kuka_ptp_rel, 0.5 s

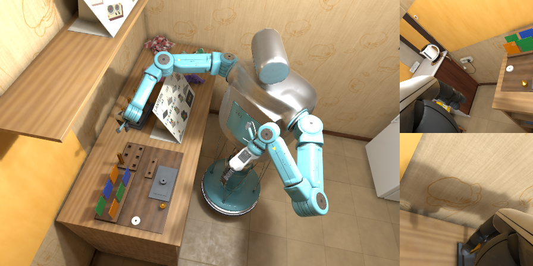R joints 99 39 -113 71 68 -90 120, 567 -406 210, -1 0 -100, 8 -100 0, 18, tips 15 24 124, 15 70 126, 6 43 74. L joints 84 44 -51 140 69 -115 80, 376 171 387, 0 0 -100, -100 0 0, 96, tips 15 12 123, 21 -106 124, 4 -106 125. Torso joints 377. Base. Camera 807 391 1271, -41 -41 -82, -77 63 7

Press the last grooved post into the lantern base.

R: PTP_REL {A1 -3.80, A2 -8.91, A3 1.96, A4 -11.01, A5 -3.92, A6 12.48, A7 -17.33}
R: GRIP(17.8)
